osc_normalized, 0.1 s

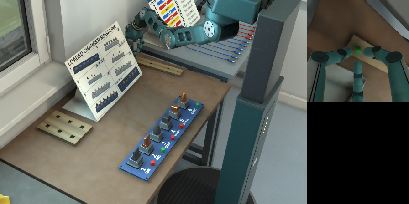R 622 -255 55, -1 1 -100, -99 -15 1, 27, tips 0 -22 152, 19 11 152, -19 11 153. Base. Camera -394 1345 1264, 37 -68 -63, -86 -52 5

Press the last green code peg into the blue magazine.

[0.000, 0.000, 0.000, 0.000, 0.000, 0.000, 0.63, 0.000, 0.000, 0.000, 0.000, 0.000, 0.000, 0.000, 0.000, 0.000, 0.000, 0.000, 0.000]
